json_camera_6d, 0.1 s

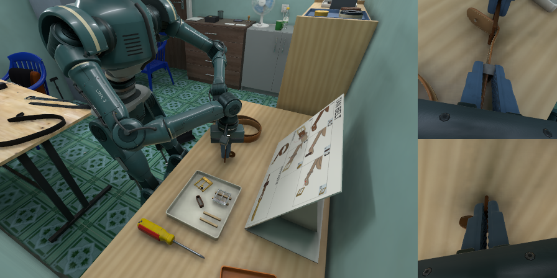R 60 56 769, -1 78 63, -100 2 -4, 5. L 54 -2 853, 5 98 -17, -100 4 -4, 13. Base. Camera 568, -1 -78 -63
{"right": {"position": [0.060, 0.056, 0.769], "rotation": [0.040, 0.628, -0.777, -0.999, 0.017, -0.038], "gripper": 0.005}, "left": {"position": [0.054, -0.002, 0.853], "rotation": [0.034, -0.175, -0.984, -0.998, 0.042, -0.041], "gripper": 0.013}, "base": [0.000, 0.000, 0.000]}

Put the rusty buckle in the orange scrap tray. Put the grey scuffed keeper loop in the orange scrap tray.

{"right": {"position": [0.070, 0.058, 0.766], "rotation": [0.041, 0.628, -0.777, -0.999, 0.018, -0.038], "gripper": 0.000}, "left": {"position": [0.054, -0.003, 0.853], "rotation": [0.034, -0.175, -0.984, -0.998, 0.042, -0.042], "gripper": 0.000}, "base": [0.000, 0.000, 0.000]}
